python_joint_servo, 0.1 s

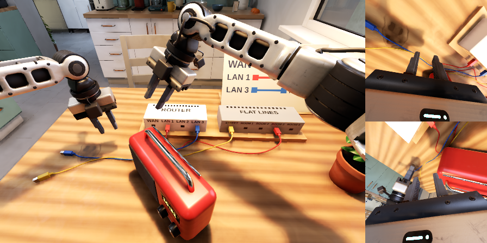R joints 89 1 -76 58 -76 80 -94, 502 117 970, -10 50 -86, -53 -76 -38, 34. L joints 88 54 -94 89 92 -79 61, 500 280 857, 6 -11 -99, 44 -89 13, 32. Torso joints 342. Base. Camera 124 8 1223, 76 7 -65, 9 -100 0
right.servo_j([1.562, 0.020, -1.335, 1.010, -1.329, 1.390, -1.634])
right.gripper.move(0.034)
left.servo_j([1.544, 0.942, -1.633, 1.555, 1.608, -1.371, 1.068])
left.gripper.move(0.032)
torso.move(0.342)
base.move(0.000, 0.000, 0.000)

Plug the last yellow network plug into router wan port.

right.servo_j([1.544, -0.047, -1.265, 0.957, -1.237, 1.361, -1.477])
left.servo_j([1.534, 1.045, -1.649, 1.631, 1.590, -1.376, 1.375])
